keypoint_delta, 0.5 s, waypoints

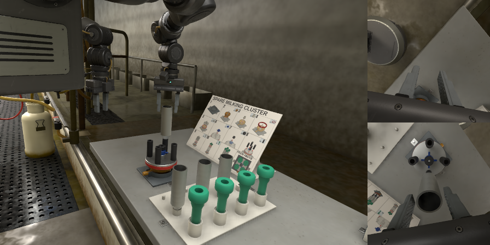R -48 211 877, -1 100 -1, -100 -1 -5, 54. L -327 246 944, 0 100 0, 45 0 89, 35. Base. Camera 460, 2 29 96, 100 -7 0

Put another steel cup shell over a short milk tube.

R537456426499500494499500505 L500500500 B500500500
